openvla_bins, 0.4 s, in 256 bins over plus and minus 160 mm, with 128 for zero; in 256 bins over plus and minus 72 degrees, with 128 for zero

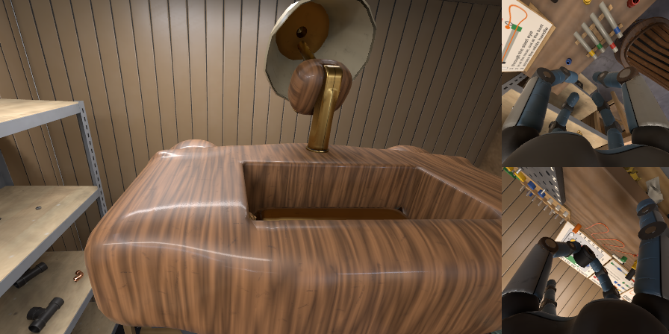R 16 556 1227, 7 10 99, -99 -11 8, 31, tips 0 -25 179, 120 0 176, 0 25 179, -120 0 176. L -385 365 1152, -5 92 39, 100 2 10, 45, tips 0 33 179, 33 0 179, 0 -32 179, -33 0 178. Base. Camera 1127, 5 -92 -39

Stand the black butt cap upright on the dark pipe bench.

124 186 154 129 126 126 21 128 128 128 128 128 128 128 128 128 128 128 128 128 128 128 128 128 128 60 128 128 128 128 128 128 128 128 128 128 128 128 128 128 128
